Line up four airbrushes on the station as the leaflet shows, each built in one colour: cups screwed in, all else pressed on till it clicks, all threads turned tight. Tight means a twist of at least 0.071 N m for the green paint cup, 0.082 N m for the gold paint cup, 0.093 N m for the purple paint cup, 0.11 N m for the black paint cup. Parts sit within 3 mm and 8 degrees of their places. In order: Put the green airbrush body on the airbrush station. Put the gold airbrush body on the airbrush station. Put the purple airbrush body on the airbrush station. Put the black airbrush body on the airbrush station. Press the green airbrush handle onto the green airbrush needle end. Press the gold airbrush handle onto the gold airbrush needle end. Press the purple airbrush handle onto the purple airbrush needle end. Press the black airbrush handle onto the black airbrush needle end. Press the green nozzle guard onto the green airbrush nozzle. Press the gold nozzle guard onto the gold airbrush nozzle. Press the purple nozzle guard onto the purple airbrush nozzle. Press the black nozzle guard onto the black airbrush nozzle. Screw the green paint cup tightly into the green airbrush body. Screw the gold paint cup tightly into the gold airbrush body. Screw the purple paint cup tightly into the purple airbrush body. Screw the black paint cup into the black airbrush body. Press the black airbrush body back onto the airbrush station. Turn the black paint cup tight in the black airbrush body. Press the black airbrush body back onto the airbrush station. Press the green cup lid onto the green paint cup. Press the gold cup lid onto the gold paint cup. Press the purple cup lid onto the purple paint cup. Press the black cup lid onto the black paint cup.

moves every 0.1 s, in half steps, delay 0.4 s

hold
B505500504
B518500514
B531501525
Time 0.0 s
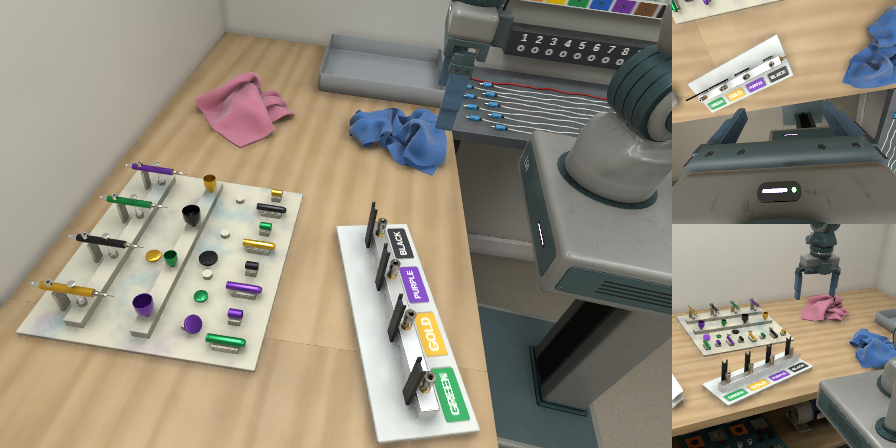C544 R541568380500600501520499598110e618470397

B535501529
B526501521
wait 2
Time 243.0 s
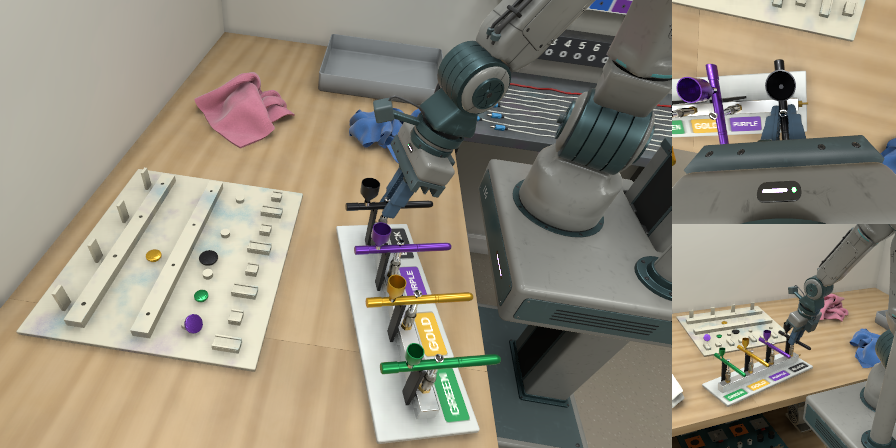C544 R529613375470595495484500599011e602490391

hold
hold
hold
R501504496
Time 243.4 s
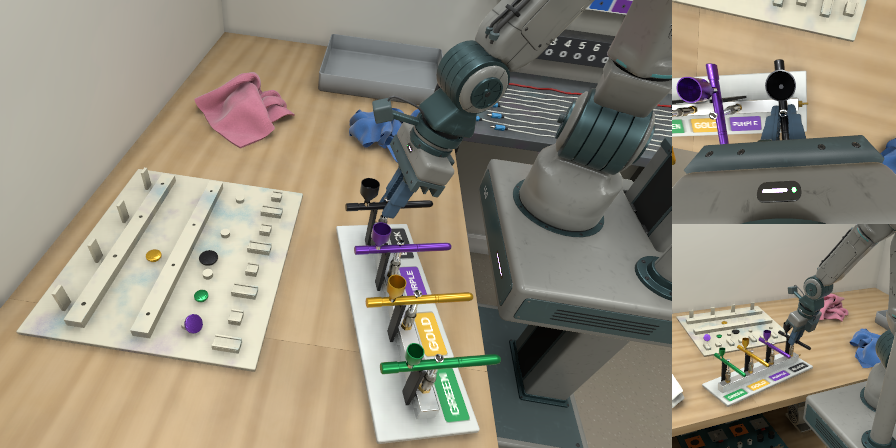C544 R529613375471595495483500599011e601490391

R501504494
R499504494
hold
R497504493
R495504493500498500500
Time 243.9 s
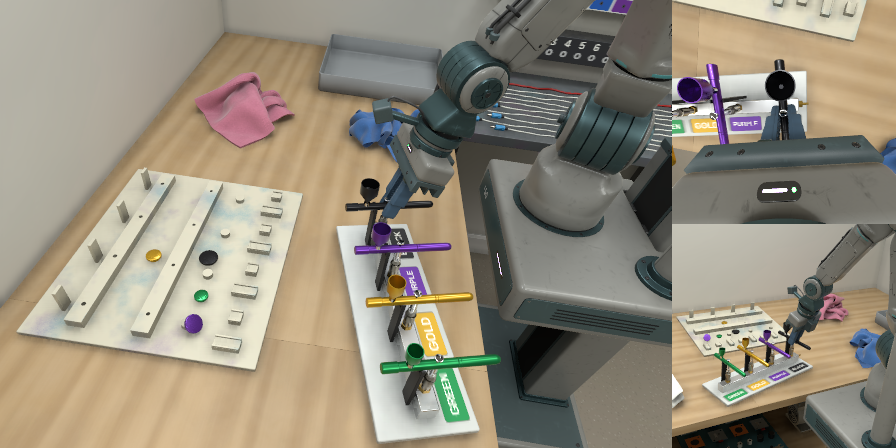C544 R529613375471596495483500599011e601490391

R493502491
hold
R493504493
R496504497
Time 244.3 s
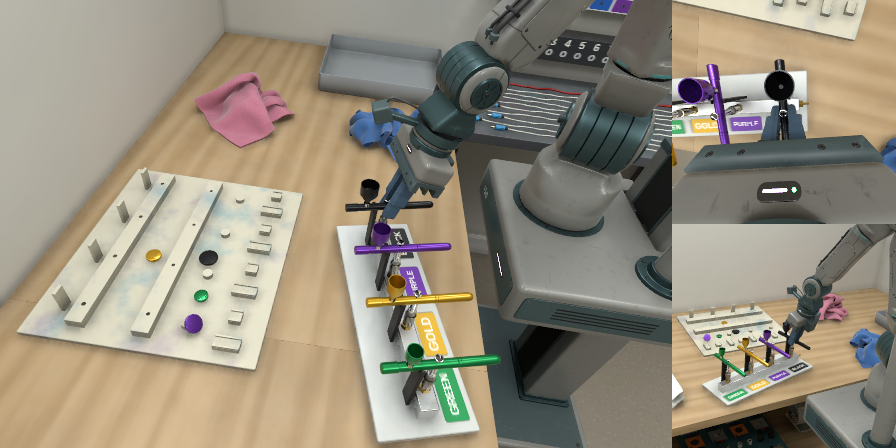C544 R529613374471596496484499599010e601490390

R498504500500500500500
R500506500500502498500
hold
R500508500500502498500
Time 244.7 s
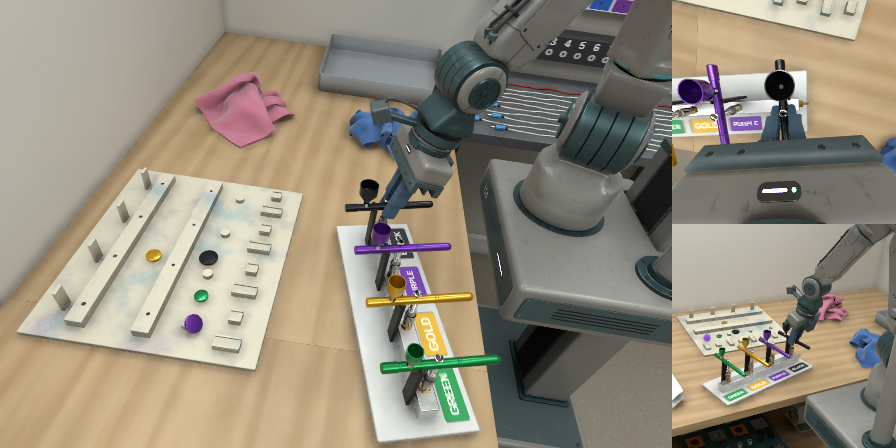C544 R529613374472596496483499599011e601490390

R502510500
R502512500502500498500
R500512500
R500512500
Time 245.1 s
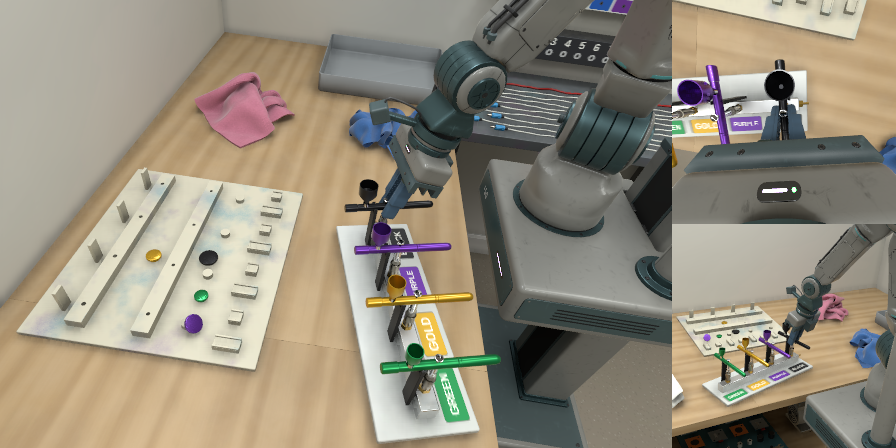C544 R529613374472596496484499599010e601490390

R502514500500500500500
R502516500
hold
R502516500
